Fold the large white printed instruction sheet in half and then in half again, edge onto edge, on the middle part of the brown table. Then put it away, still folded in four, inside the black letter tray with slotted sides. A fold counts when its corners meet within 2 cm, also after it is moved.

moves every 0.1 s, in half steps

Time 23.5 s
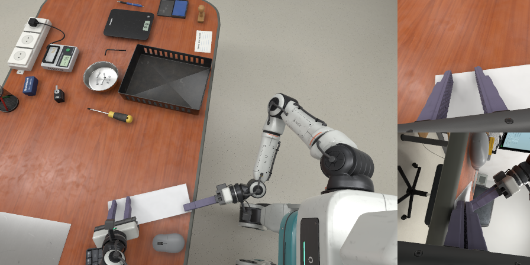C569 R491733268404516475485401496001e577693351 L433734275482570569597500525040e506672188

R503496500
R503494500 L499508498
R504498502
R522496511500496497500
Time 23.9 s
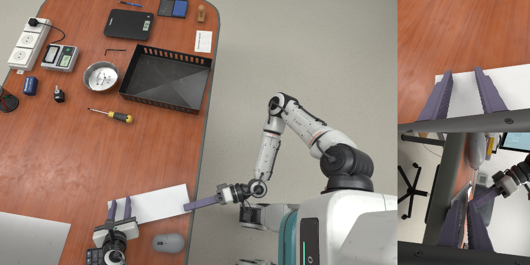C569 R492732268405517475484401496012e578693351 L433734275482570569597500525040e506672187

R539492522500492497500
R546492527500490500500
R543492527497492500500 L499506498
R525490518483494496500 L499496498
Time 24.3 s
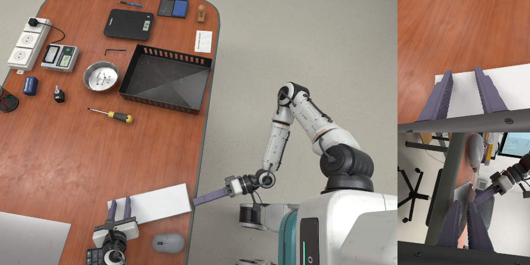C569 R501730274406518469483402495012e585684358 L433734275482570569597500525040e506672187

R507490512468498490500 L500482497
R502486522450500484500 L502464496
R505484537436502483500 L506450495
R508484553431504482500 L510440494
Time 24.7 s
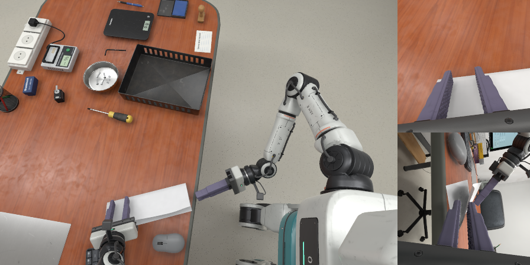C569 R503727279408515463473408529012e590677362 L434727274482570569597500526040e504669182

R508484566429508484500 L513434494
R510486575430514485500 L519434495499498498500
R511488579432520487500 L526440497498492494480
R513490581431526489500 L538454499495478488500
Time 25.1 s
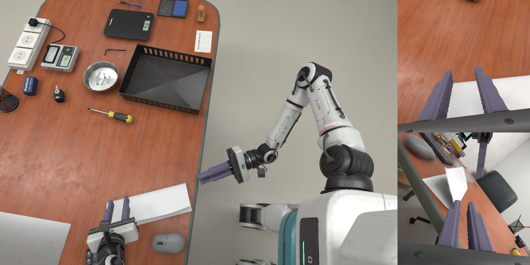C569 R505724295406507466469439573012e596668365 L438713273481571567596499529040e502662173

R513492581434532493500 L552472503493466482500
R514494579437534493500 L559488505493460480500
R516496575436536496500e500502500 L558498507494456477500
R516498570436538498500 L559502508494454477500
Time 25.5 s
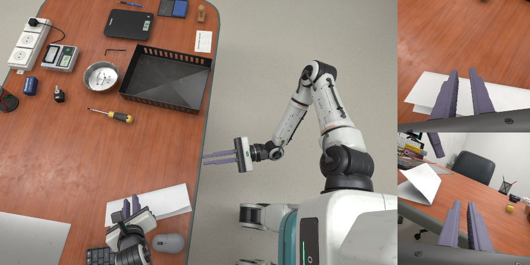C569 R508722310401501486486478596012e598667365 L449709274474577558585490551020e501651169

R515500565438538500500 L562500508494456477500
R516504557438538500500 L560500507494456477500
R514504545439536502540 L560500507494456477500e502468537
R514508533439534504540 L560500507492456475500e505468540
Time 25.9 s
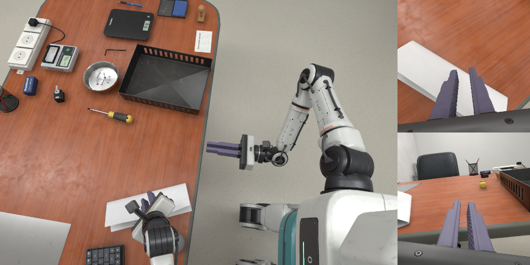C569 R512723325401502517517531593012e598670364 L464709276470585543557480580020e501644174

R512512521435532507540 L562502506491456476500
R509518511434528508540 L563510507492456478500
R505524503434524511532 L563516507494456477500
R504528499432516512500 L563524507494456477500
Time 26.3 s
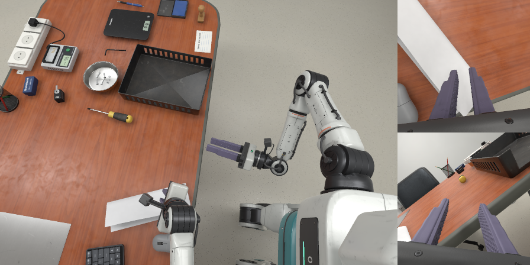C569 R514727328407509535531573561052e597677362 L477711277474592528523478595020e503640184

R503530500432510515500 L562530508492458478500
R502532499430506516500 L552528506493464482500
R500530500433502517500e500492503 L537520503495474488500
R500522500445500515500 L521512501498486491500
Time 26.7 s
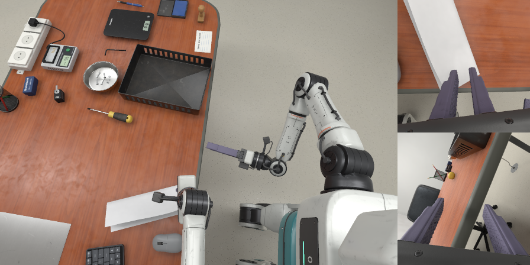C569 R515733328407516533522596514069e597677362 L489716278480596517494481598020e504642192

R500514500458500512500
R500508500477500506500 L500500500500500500500
R500502500
hold
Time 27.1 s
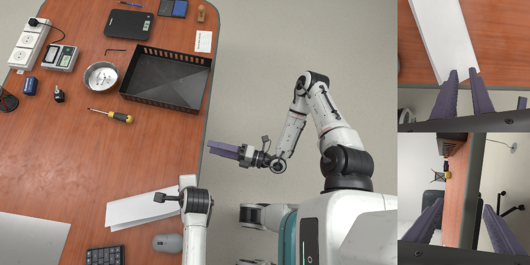C569 R515735328406517530516599495069e598676362 L490717278481597517492482598020e505642193

hold
hold
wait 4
L501518489494502499500
L504534476489502496500
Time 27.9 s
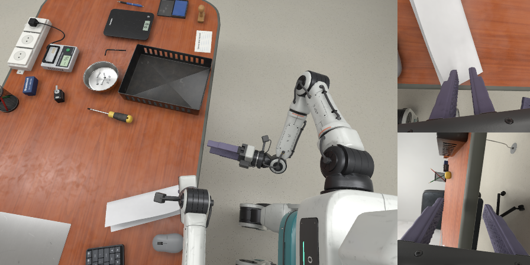C569 R515735328406517530517598495069e598676362 L490718278482597515493483598020e505643193

L505546472486502496500
R502500499 L507550474485500497500
L506550482486500496500
L504546489489500496500
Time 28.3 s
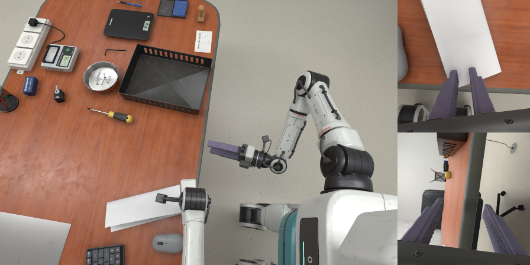C569 R515735328406517530517598495069e598676362 L491729272485599505493494600020e505647195

L501538492490500498500
L502530496492500499500
L502520499
L500514500500502500500
